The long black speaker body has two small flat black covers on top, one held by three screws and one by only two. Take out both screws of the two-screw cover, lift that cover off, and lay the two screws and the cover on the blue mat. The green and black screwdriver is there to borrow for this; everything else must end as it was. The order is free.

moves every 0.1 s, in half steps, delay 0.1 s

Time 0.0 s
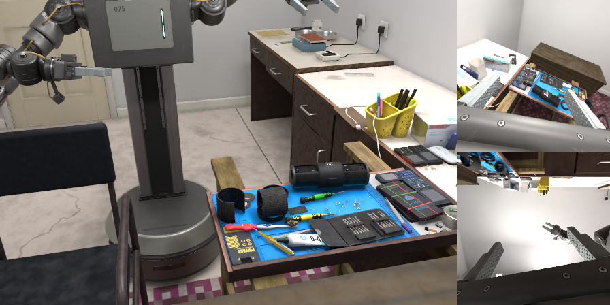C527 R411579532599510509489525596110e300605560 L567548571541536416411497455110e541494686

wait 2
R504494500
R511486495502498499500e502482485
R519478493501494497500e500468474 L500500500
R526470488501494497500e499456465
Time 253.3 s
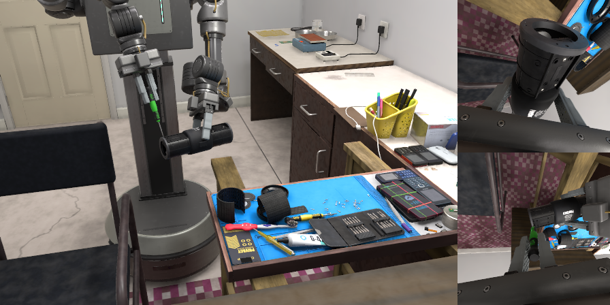C527 R444594509528590466584495554016e372500533 L474625510489577437545447428069e482626603

R483510485511488481500
R480508484514488477500
R485504488511490481500
R492500495507494486500
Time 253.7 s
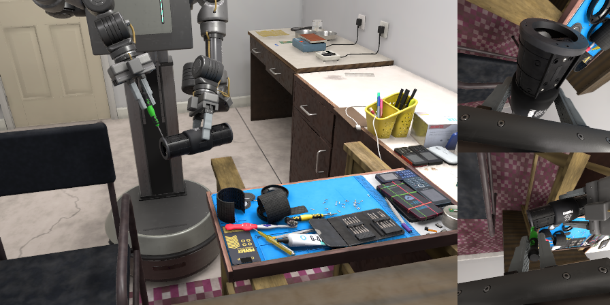C527 R442597506539588474579482559016e360506529 L474625510489577437545447428069e483626603

R493496497507492486500
R488496496510490482500
R485496491513488480500
R485496491513490480500
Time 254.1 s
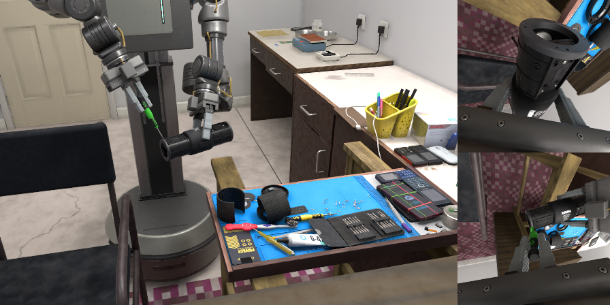C527 R440598505548586480574473562016e351510527 L475625510490577437544447428069e484626603

R487496491513490480500
R491496494513490480500
R488502489513488480500
R487504487514486477500
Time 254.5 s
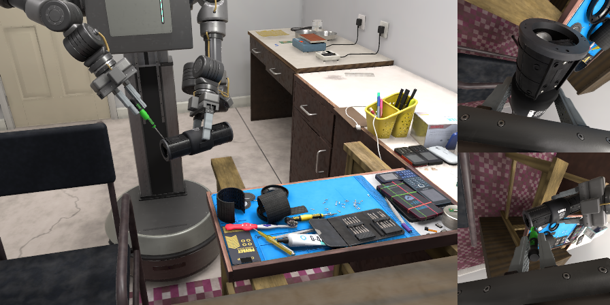C527 R437598502559580491566459563016e341517527 L474625510488576437545447428069e481626603

R492504491510490482500
R496502498
hold
hold
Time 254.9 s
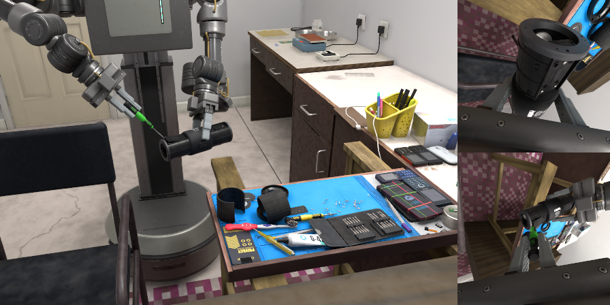C527 R435598500568573500557448564016e334523526 L474625510489577437545447428069e482626603

hold
R501500502e507490500
R502498503499500503500e512486500
R506494506497502507500
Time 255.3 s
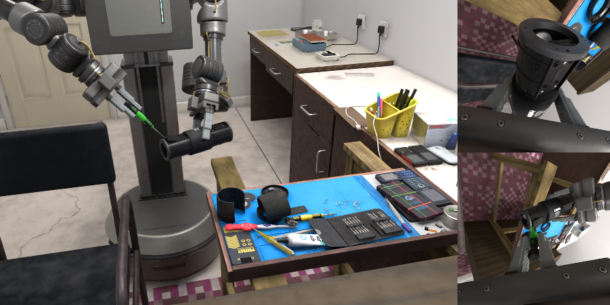C527 R435598500568574499557448564016e335523526 L474625510489577437545447428069e482626603

R507492507496504509500
R507492507498504511500
R507492507498506511500 L500498500
R507490507498506511500
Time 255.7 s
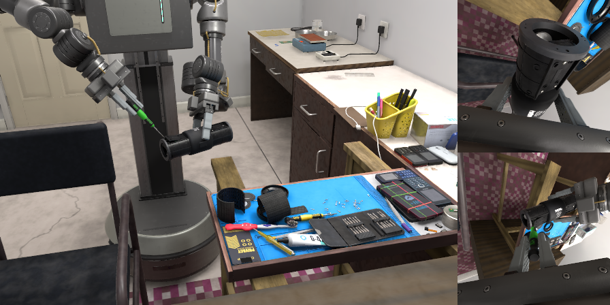C527 R436597501563578496561453564016e338519527 L474625510489577437545447428069e481626604

R507490507496506512500
R508490505499506513500
R511488502500506514500
R513488499504506517500
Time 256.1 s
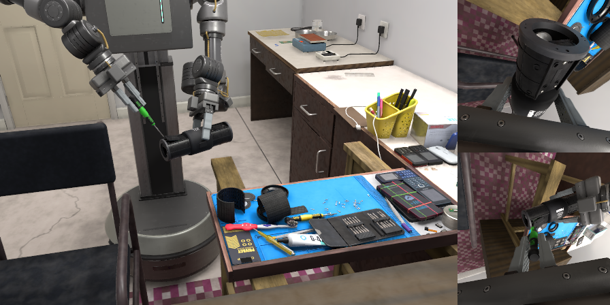C527 R437596503556582492568460562016e343514527 L474625510489577437545447428069e481626604

R515486498505504518500
R515486498506504520500
R515486498507504519500
R515490490512504519500
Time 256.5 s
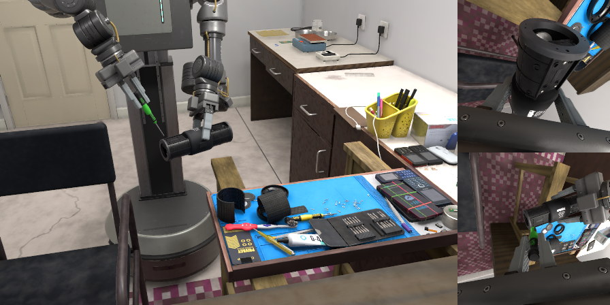C527 R440593502546589493574467559016e353508528 L474625510489577437545447428069e481626604

R516494485516504518500
R519498478521502518500
R520500475522502517500
R517502475523502514500
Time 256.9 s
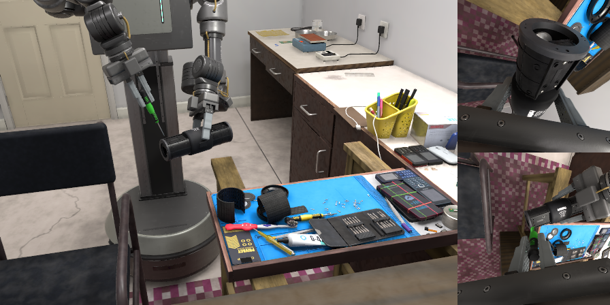C527 R443592499534594502579470554016e367507530 L474625510489577437545447428069e481626604

R517500478522502512500
R513498482518502510500
R510498489512500507500
R506498494
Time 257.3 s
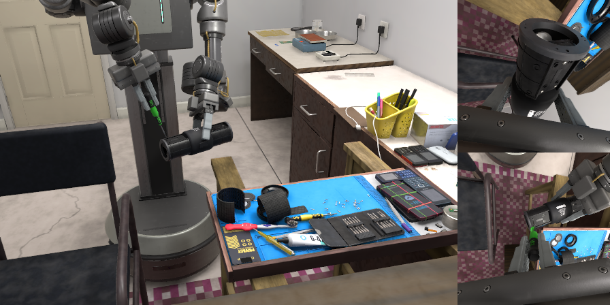C527 R447592495526595516582470548016e384511532 L474625510489577437545447428069e481626604

hold
R497498499500500500500
hold
R498500501
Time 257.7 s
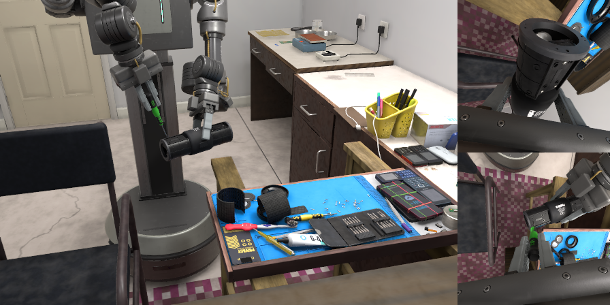C527 R448592494524595518583470548016e388513534 L474625510489577437545447428069e481626604

hold
R499496503
R496478505496496500500 L499498498497500502500
R494462509491494501500 L499500498493500504500
L496502500
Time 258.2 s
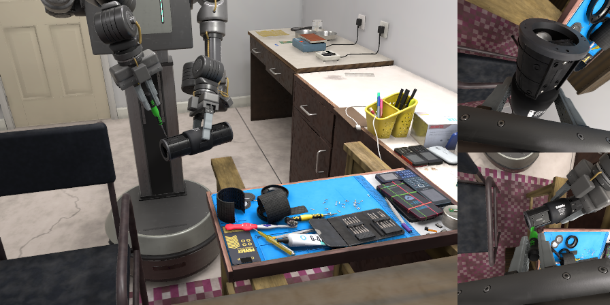C527 R447591494524595518582470548016e387511534 L474625510488576436545447428069e480626604

L496500500494500502500
R500504500 L500500500
hold
hold
